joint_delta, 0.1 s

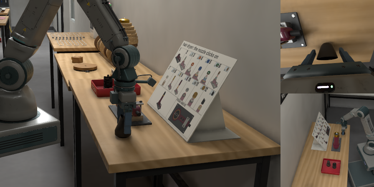R joints 37 22 -23 121 13 39 -48, 286 -347 38, -1 0 -100, -36 -93 0, 80. Torso joints 423. Base. Camera -388 -1275 471, 60 75 -27, 79 -62 3

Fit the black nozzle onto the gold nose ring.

R507514508508511479491500 B500500500
